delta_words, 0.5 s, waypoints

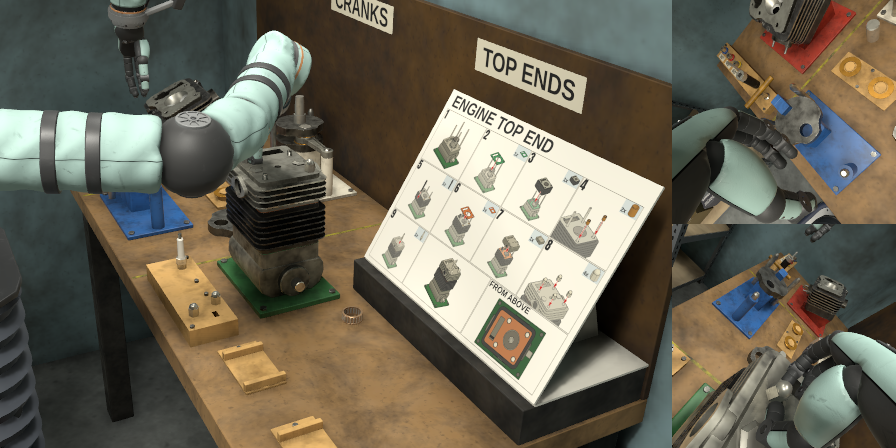R -126 485 1210, 0 100 -1, -42 1 91, 8, tips 14 24 90, 15 54 92, 6 36 61. L -328 430 1402, 19 91 -38, 42 -42 -80, 32, tips 13 -16 105, 20 -61 105, 5 -62 105. Base. Camera 1477, 1 44 90, 100 -2 0

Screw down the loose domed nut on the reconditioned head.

R left 2 down 1 away 2 ccw 17 close 5t501503499i500495498m500500500 L left 1 away 2 open 1t500500500i500500500m500500500 B500500500
